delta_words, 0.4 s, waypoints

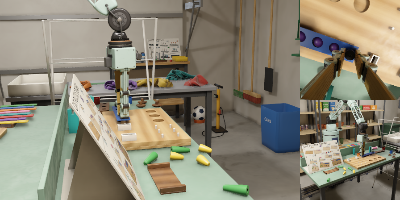R -111 313 1333, 0 100 0, 38 0 -93, 28. Base. Camera 396, 0 20 98, 100 2 0

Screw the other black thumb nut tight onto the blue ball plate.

R down 1 cw 8 open 10
